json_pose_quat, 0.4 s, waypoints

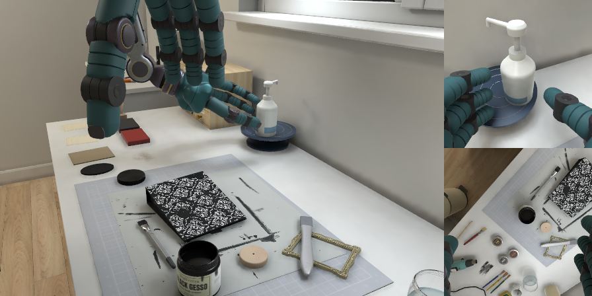R 737 145 353, 0 0 -100, 0 100 0, 202, tips 0 -119 232, 37 116 235, 0 116 235, -37 116 235. L 691 787 115, 83 37 -43, 39 -92 -3, 87, tips 0 59 232, 37 -56 234, 0 -56 234, -37 -56 234. Camera 964 -273 465, -30 87 -39, 95 32 0
{"right": {"position": [0.737, 0.145, 0.353], "rotation": [0.002, 0.000, -1.000, 0.001], "gripper": 0.202, "thumb": [0.000, -0.119, 0.232], "index": [0.037, 0.116, 0.235], "middle": [0.000, 0.116, 0.235], "ring": [-0.037, 0.116, 0.235]}, "left": {"position": [0.691, 0.787, 0.115], "rotation": [0.119, -0.828, -0.162, -0.523], "gripper": 0.087, "thumb": [0.000, 0.059, 0.232], "index": [0.037, -0.056, 0.234], "middle": [0.000, -0.056, 0.234], "ring": [-0.037, -0.056, 0.234]}}

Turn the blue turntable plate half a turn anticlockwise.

{"right": {"rotation": [0.000, 0.000, -1.000, 0.000]}, "left": {"position": [0.668, 0.807, 0.102], "rotation": [0.123, -0.831, -0.041, -0.542], "gripper": 0.088, "thumb": [0.000, 0.059, 0.231], "middle": [0.000, -0.057, 0.234], "ring": [-0.037, -0.057, 0.234]}}
